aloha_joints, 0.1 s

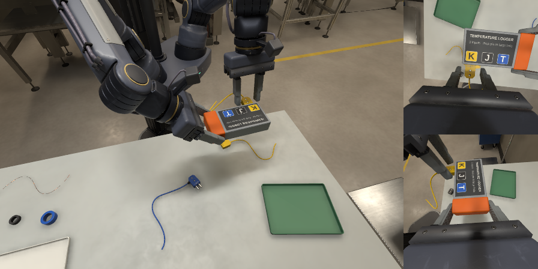R joints 21 20 -4 91 34 58 80, 525 -296 210, 41 59 -69, 82 -57 0, 79. L joints -27 63 41 49 126 -81 23, 546 -170 224, 22 -14 -97, -58 -82 -2, 45. Torso joints 476. Camera 705 -552 575, -40 47 -79, 78 63 -2
[-0.468, 1.101, 0.710, 0.860, 2.200, -1.410, 0.398, 0.41, 0.364, 0.341, -0.066, 1.593, 0.598, 1.012, 1.397, 0.72, 0.476]

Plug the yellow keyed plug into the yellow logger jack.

[-0.462, 1.063, 0.722, 0.862, 2.211, -1.445, 0.387, 0.41, 0.359, 0.362, -0.064, 1.570, 0.609, 1.003, 1.408, 0.62, 0.476]
